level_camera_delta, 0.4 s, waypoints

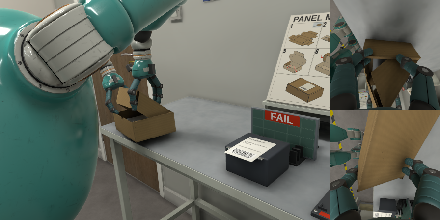R -86 254 891, -2 100 -3, 64 4 77, 91, tips 0 -59 144, 12 51 147, -12 47 147. L -195 314 1054, 33 89 -31, 82 -11 57, 55, tips 0 34 145, 12 -35 147, -12 -41 149. Base. Camera 1192, -3 31 95, 100 9 0

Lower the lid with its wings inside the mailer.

R506508499502503499478t500518501i500498500m500498500 L508500497505528492510t500501501i500498500m500487498 B500500500
